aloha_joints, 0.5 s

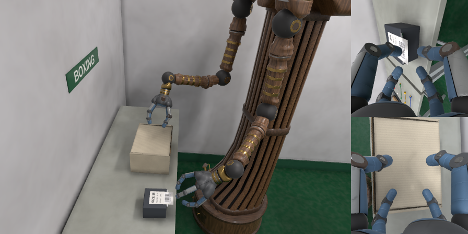R joints -50 6 35 97 21 -77 71, 635 48 1017, 29 49 -82, 59 -77 -25, 100, tips 0 -60 179, 60 0 179, 0 60 178, -60 0 179. L joints 7 -5 37 83 55 -56 -31, 572 507 901, 78 -14 -61, -55 -62 -56, 52, tips 0 36 179, 35 0 179, 0 -36 179, -36 0 179. Torso joints 664. Base. Camera 811 1290 1827, -19 -83 -52, -98 19 6
[0.117, -0.091, 0.654, 1.454, 0.953, -0.977, -0.545, 0.27, 0.000, 0.036, 0.179, 0.035, 0.000, 0.179, 0.000, -0.036, 0.179, -0.036, 0.000, 0.179, -0.867, 0.107, 0.612, 1.701, 0.369, -1.351, 1.236, 0.51, 0.000, -0.060, 0.179, 0.060, 0.000, 0.179, 0.000, 0.060, 0.178, -0.060, 0.000, 0.179, 0.664, 0.000, 0.000, 0.000]

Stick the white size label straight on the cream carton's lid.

[0.117, -0.092, 0.653, 1.455, 0.954, -0.976, -0.545, 0.27, 0.000, 0.035, 0.179, 0.036, 0.000, 0.179, 0.000, -0.036, 0.179, -0.036, 0.000, 0.179, -0.710, 0.260, 0.754, 1.514, 0.588, -1.544, 0.980, 0.51, 0.000, -0.060, 0.179, 0.060, 0.000, 0.179, 0.000, 0.060, 0.178, -0.060, 0.001, 0.179, 0.665, 0.000, 0.000, 0.000]
